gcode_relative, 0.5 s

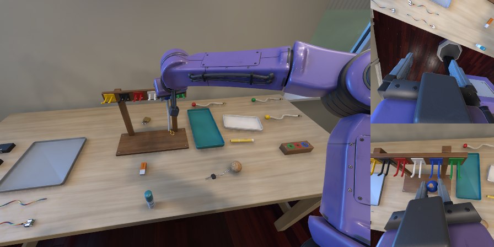R 626 -107 307, 70 4 -72, 5 -100 0, 28. L 404 429 420, 0 0 -100, 0 -100 0, 94. Base. Head -17 40. Camera 131 -25 589, 73 -23 -65, -30 -95 0

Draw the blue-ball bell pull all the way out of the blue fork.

T1 G91 G1 X-5.3 Y0.9 Z-0.1 A0.0 B0.0 C0.0 S18.5
